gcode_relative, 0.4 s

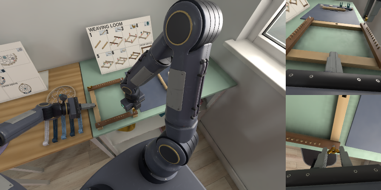R 333 -195 63, 1 0 -100, 6 -100 0, 29. L 508 -21 31, -16 -90 -41, -98 18 -1, 0. Base. Head -35 56. Camera 28 -41 703, 46 -32 -83, -57 -82 0

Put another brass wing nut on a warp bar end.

T1 G91 G1 X0.5 Y-0.3 Z-9.2 A0.0 B0.0 C0.0 S0.0
